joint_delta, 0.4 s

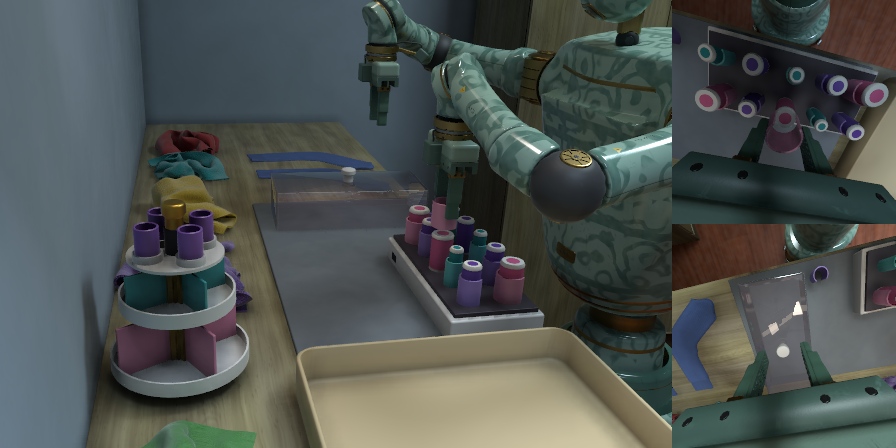R joints 104 71 -71 117 154 -139 -78, 427 -349 1022, 0 0 -100, 4 100 0, 45. L joints 92 17 -71 109 137 -137 -41, 431 32 952, 1 0 -100, 5 100 0, 43. Torso joints 241. Base. Camera 908 1020 1331, -26 -90 -36, -96 26 4

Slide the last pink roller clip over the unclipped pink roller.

R500499500499500500500500 L448505499505444504481489 B500500500
